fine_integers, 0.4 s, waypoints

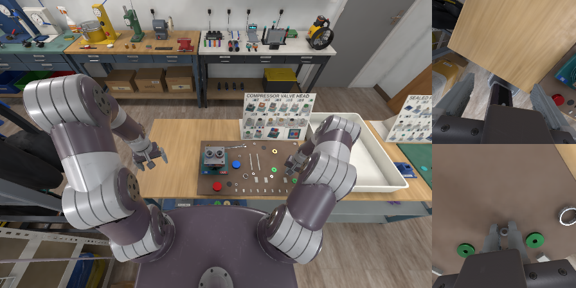R 400 -416 22, 0 0 -100, -55 -83 0, 16. L 351 281 215, 1 0 -100, 37 -93 0, 94. Base. Head 0 55. Camera 14 0 854, 57 0 -82, 0 -100 0
39989,-41589,2199,30061,-9096,3,1619,35140,28119,21505,-30825,-5966,-188,9400,0,0,0,17,9599

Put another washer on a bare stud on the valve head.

39883,-41525,2002,30073,-9094,-51,1121,35161,28102,21518,-30835,-5968,-181,9400,17,19,-4,1,9601
